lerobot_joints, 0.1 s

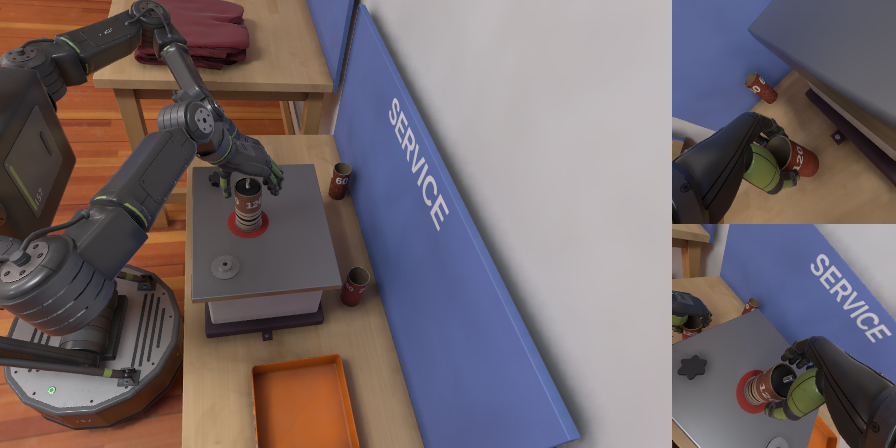R joints 120 31 -98 104 -93 68 -125, 489 -37 329, 0 0 -100, 93 38 0, 70, tips 15 5 125, 21 88 126, 4 91 126, -13 91 122, -27 88 109. L joints 94 56 -112 116 -134 59 -103, 490 226 92, -1 1 -100, -100 0 1, 47, tips 15 -17 124, 21 -79 125, 4 -79 125, -13 -73 122, -28 -75 109. Torso joints 276. Base. Camera 506 -619 957, 19 60 -77, 98 -11 16
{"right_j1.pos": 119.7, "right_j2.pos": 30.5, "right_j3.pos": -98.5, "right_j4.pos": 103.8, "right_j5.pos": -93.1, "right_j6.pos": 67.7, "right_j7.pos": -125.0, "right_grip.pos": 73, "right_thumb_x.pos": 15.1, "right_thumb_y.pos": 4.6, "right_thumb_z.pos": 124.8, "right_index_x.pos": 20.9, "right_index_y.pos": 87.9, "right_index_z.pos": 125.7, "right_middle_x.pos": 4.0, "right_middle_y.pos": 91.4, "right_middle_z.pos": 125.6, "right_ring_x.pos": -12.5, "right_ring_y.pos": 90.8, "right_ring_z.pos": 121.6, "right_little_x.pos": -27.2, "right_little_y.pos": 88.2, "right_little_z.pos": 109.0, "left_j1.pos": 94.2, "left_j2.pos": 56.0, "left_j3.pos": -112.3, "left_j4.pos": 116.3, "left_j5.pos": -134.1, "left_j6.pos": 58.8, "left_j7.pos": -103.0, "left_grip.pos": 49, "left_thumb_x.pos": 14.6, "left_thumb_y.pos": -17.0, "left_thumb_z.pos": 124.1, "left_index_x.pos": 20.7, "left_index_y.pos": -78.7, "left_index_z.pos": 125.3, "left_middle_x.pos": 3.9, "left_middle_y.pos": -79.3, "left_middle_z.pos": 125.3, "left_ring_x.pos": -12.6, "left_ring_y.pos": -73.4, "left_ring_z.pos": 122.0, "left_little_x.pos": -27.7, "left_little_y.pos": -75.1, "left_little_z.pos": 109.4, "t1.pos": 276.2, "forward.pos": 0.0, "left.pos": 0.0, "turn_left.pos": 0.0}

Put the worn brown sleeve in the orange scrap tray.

{"right_j1.pos": 118.4, "right_j2.pos": 30.7, "right_j3.pos": -99.3, "right_j4.pos": 105.0, "right_j5.pos": -95.1, "right_j6.pos": 66.6, "right_j7.pos": -123.6, "right_grip.pos": 52, "right_thumb_x.pos": 15.1, "right_thumb_y.pos": 15.6, "right_thumb_z.pos": 124.8, "right_index_x.pos": 20.9, "right_index_y.pos": 76.9, "right_index_z.pos": 125.7, "right_middle_x.pos": 4.0, "right_middle_y.pos": 79.4, "right_middle_z.pos": 125.6, "right_ring_x.pos": -12.5, "right_ring_y.pos": 78.8, "right_ring_z.pos": 121.6, "right_little_x.pos": -27.2, "right_little_y.pos": 75.2, "right_little_z.pos": 108.9, "left_j1.pos": 94.1, "left_j2.pos": 56.0, "left_j3.pos": -112.3, "left_j4.pos": 116.2, "left_j5.pos": -134.1, "left_j6.pos": 58.7, "left_j7.pos": -103.0, "left_grip.pos": 34, "left_thumb_x.pos": 15.3, "left_thumb_y.pos": -33.9, "left_thumb_z.pos": 121.2, "left_index_x.pos": 21.1, "left_index_y.pos": -69.5, "left_index_z.pos": 124.4, "left_middle_x.pos": 4.3, "left_middle_y.pos": -72.0, "left_middle_z.pos": 124.0, "left_ring_x.pos": -12.6, "left_ring_y.pos": -73.7, "left_ring_z.pos": 122.0, "left_little_x.pos": -27.6, "left_little_y.pos": -75.5, "left_little_z.pos": 109.4, "t1.pos": 276.2, "forward.pos": -0.1, "left.pos": 0.1, "turn_left.pos": 0.0}
